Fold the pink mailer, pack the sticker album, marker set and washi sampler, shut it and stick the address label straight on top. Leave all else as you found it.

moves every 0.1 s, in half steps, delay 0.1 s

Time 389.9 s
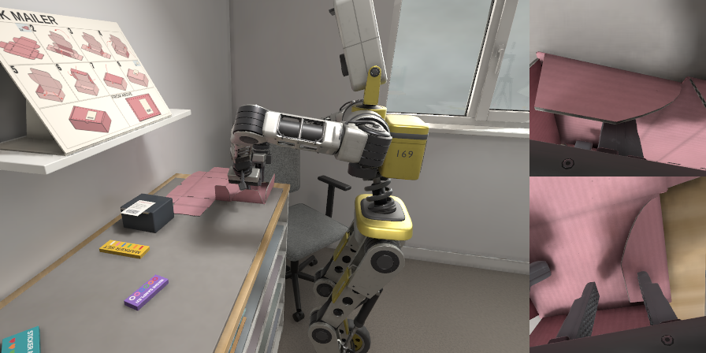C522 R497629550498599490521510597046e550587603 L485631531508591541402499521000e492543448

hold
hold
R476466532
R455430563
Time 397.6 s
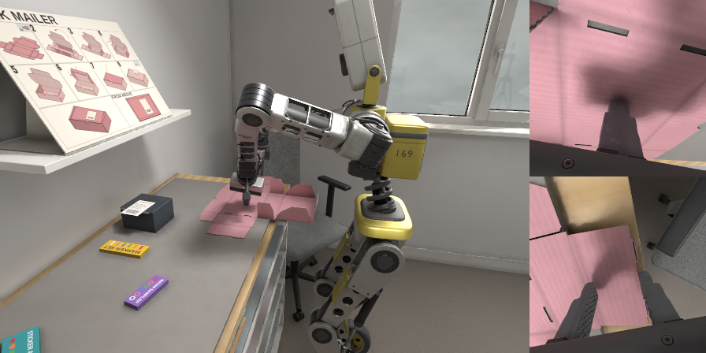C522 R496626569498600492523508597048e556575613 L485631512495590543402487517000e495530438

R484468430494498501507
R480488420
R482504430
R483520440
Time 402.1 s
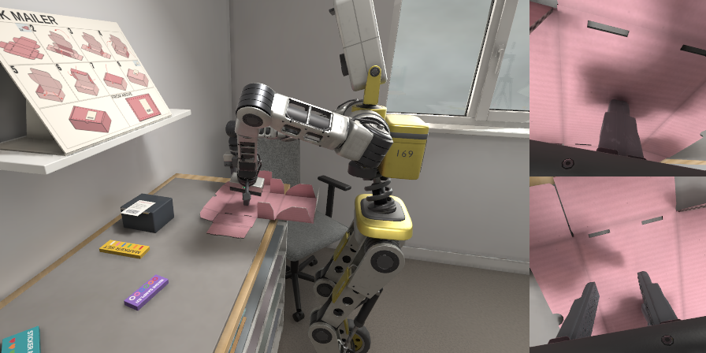C522 R483622531509600498597491478045e529581582 L485631512495590544402486517000e495530438

R516528498
R506518499
hold
hold
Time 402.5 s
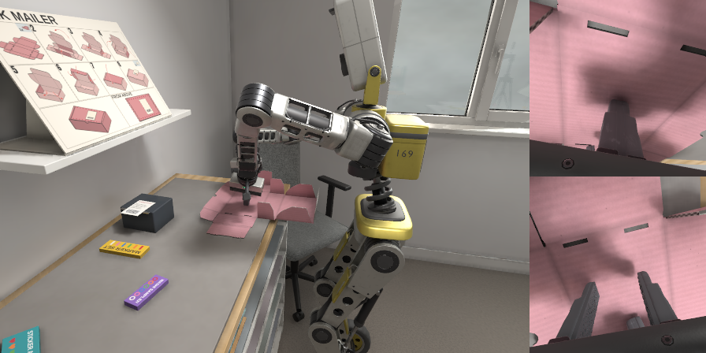C522 R487627530510600498597490478045e530583583 L485631512495590544402487517000e495530438

hold
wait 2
R494502501
hold
hold
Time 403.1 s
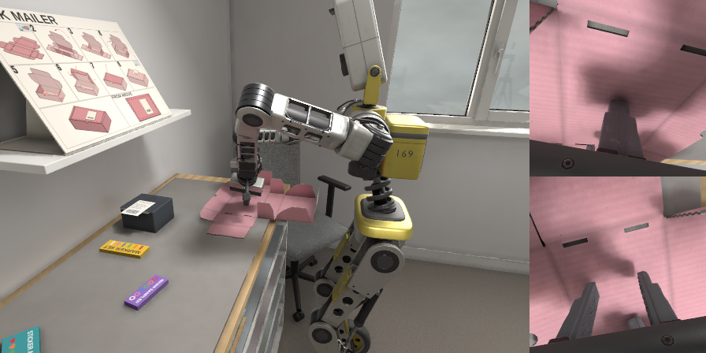C522 R487627530510600498597490478045e530583583 L485631512495590544402487517000e495530438

hold
R460480502
R424460503
R407474502
R403504502
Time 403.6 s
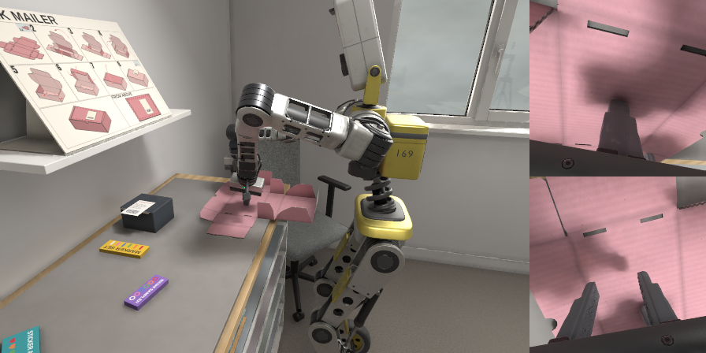C522 R476621530510599498597490478045e524577575 L485631512495590544402487517000e495530438

R408522504
R422538505
R446546506
R476546504
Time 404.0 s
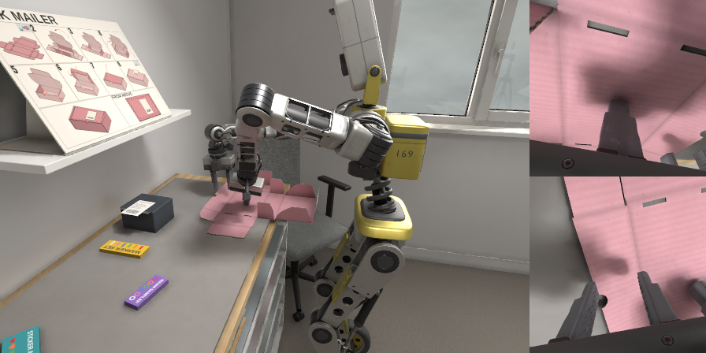C522 R459627530511599498597489478045e518572559 L485631512495590544402487517000e495530438

R500536500
R521520495
R529508494
R518502497
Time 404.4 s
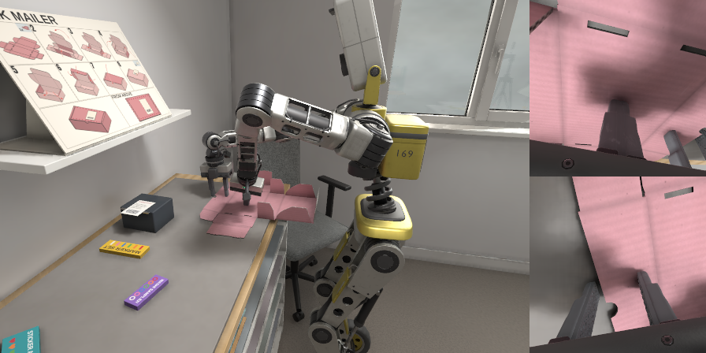C522 R460632530509600498597491478047e520575563 L485631512495590544402487517000e495530438

R512500500
R512494500
R512490498
R512486498
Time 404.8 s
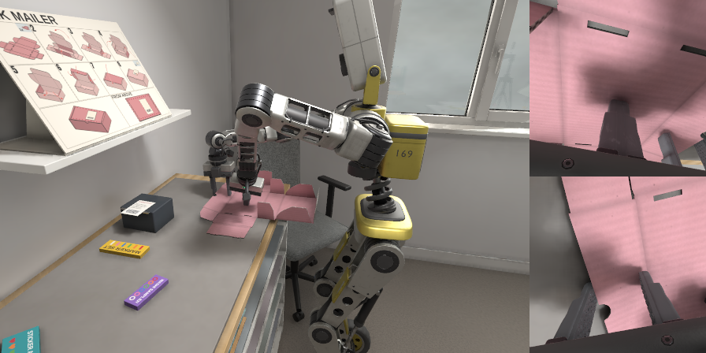C522 R461629530508600498597492478048e520575565 L485631512495590544402487517000e495530438

R514484500
R514486500
R514486500
R514484502
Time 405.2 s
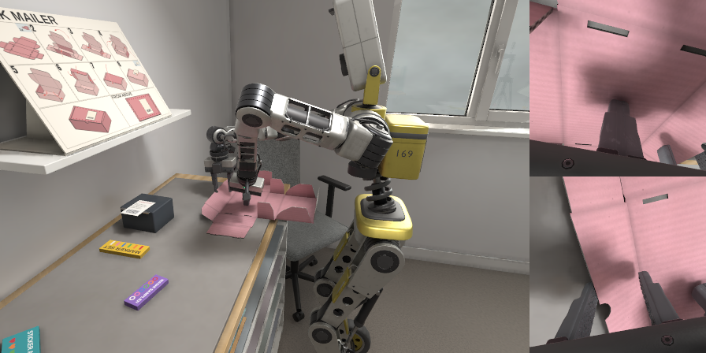C522 R463625529508600498597492478047e520574567 L485631512495590544402487517000e495530438

R521482505
R538480511499502496500
R556482512
R570496512
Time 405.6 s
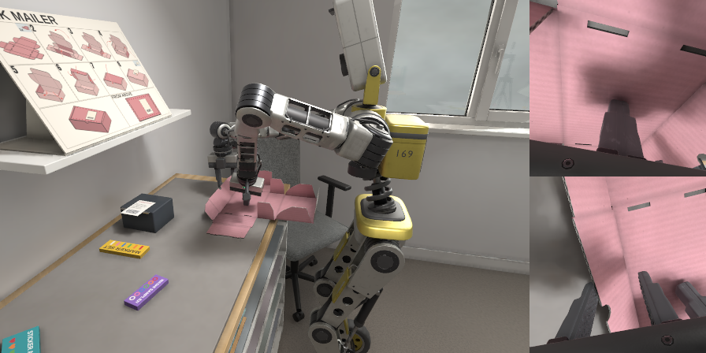C522 R469620530509600498597491478047e523575575 L485631512495590544402487517000e495530438

R572512510
R563528503
R550536497
R534538497
